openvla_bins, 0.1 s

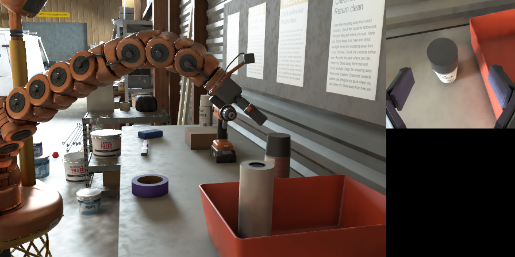R 165 -25 934, 76 64 13, 1 19 -98, 96. Camera 401, 1 -98 -19

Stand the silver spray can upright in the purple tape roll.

131 131 132 128 126 129 255
